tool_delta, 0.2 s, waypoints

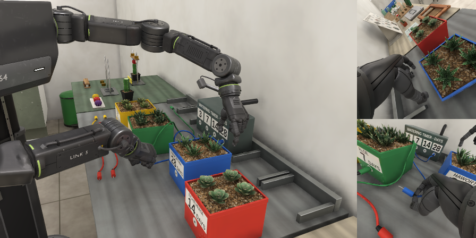R -112 448 723, -23 90 38, 88 3 47, 0, tips 15 31 91, 16 45 92, 5 37 54, -8 35 48, -18 35 43. L 144 350 717, -12 99 7, -37 -11 92, 45, tips 12 0 101, 12 -79 102, 5 -37 63, -8 -34 56, -18 -33 51. Base. Camera 1300, 0 38 92, 100 -1 0

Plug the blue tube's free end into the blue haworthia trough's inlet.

R499495482497499521500t502520487i504482486m500500499r500501499l500501500 L499499502501501500499t499500499i500500500m500501500r500501499l500500500 B500500500
